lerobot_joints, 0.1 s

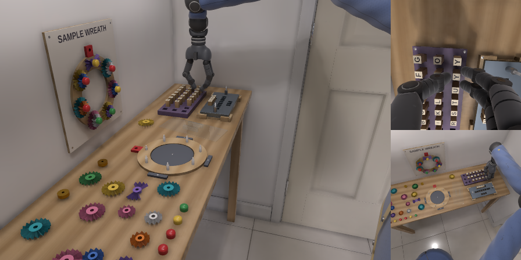R joints 115 38 -133 65 -73 28 -83, 929 -522 61, 0 0 -100, -96 -29 0, 17, tips 0 -20 177, 15 19 178, -15 19 178. Torso joints 510. Base. Camera 218 540 478, 51 -74 -45, -83 -56 0
{"j1.pos": 114.8, "j2.pos": 38.1, "j3.pos": -132.9, "j4.pos": 65.4, "j5.pos": -73.3, "j6.pos": 28.2, "j7.pos": -82.9, "grip.pos": 11, "thumb_x.pos": 0.0, "thumb_y.pos": -20.4, "thumb_z.pos": 176.8, "index_x.pos": 15.2, "index_y.pos": 18.9, "index_z.pos": 178.3, "middle_x.pos": -15.2, "middle_y.pos": 19.1, "middle_z.pos": 178.3, "t1.pos": 509.8, "forward.pos": 0.0, "left.pos": 0.0, "turn_left.pos": 0.0}

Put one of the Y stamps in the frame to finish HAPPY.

{"j1.pos": 114.4, "j2.pos": 38.3, "j3.pos": -132.7, "j4.pos": 65.8, "j5.pos": -72.8, "j6.pos": 27.7, "j7.pos": -82.5, "grip.pos": 7, "thumb_x.pos": 0.0, "thumb_y.pos": -15.4, "thumb_z.pos": 176.8, "index_x.pos": 15.2, "index_y.pos": 13.9, "index_z.pos": 178.3, "middle_x.pos": -15.2, "middle_y.pos": 14.1, "middle_z.pos": 178.3, "t1.pos": 509.8, "forward.pos": 0.0, "left.pos": 0.0, "turn_left.pos": 0.0}
